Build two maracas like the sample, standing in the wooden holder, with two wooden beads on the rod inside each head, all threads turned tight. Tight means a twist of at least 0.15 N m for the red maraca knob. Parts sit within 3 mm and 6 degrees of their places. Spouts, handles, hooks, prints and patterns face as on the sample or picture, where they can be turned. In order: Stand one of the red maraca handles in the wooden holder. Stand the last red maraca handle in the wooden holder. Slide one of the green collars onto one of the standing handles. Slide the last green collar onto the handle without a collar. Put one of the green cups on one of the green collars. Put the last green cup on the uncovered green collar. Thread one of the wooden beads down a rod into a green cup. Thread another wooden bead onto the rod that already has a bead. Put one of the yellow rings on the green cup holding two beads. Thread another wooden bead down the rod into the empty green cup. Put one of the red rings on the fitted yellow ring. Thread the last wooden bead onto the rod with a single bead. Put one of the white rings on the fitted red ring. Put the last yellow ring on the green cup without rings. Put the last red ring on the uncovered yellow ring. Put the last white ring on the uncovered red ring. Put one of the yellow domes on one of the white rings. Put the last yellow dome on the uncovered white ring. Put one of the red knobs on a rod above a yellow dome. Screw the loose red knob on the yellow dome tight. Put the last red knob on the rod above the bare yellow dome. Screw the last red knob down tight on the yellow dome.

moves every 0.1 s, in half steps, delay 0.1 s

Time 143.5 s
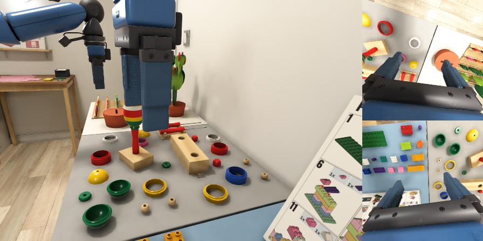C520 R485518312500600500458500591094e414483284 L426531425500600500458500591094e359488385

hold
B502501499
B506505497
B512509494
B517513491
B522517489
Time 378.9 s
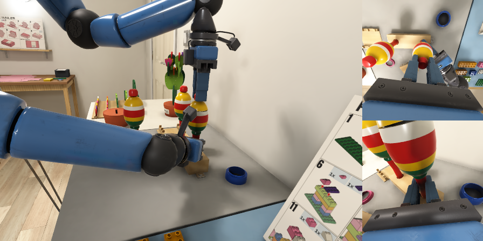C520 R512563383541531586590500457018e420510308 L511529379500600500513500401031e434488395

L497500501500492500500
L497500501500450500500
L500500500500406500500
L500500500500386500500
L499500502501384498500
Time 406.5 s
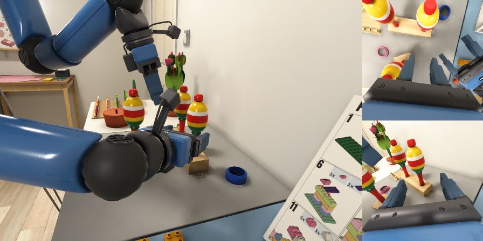C520 R503543354542520589590500457079e401510304 L484529371529595509528500404037e401506395

hold
hold
L500500500
hold
hold
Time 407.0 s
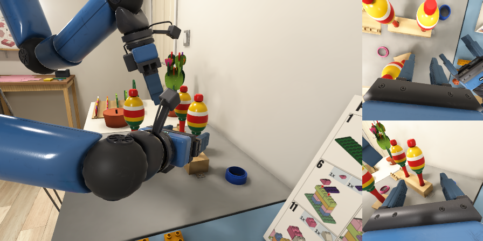C520 R503543354542520589590500457079e401510304 L484529371529595509528500404037e401506395

done
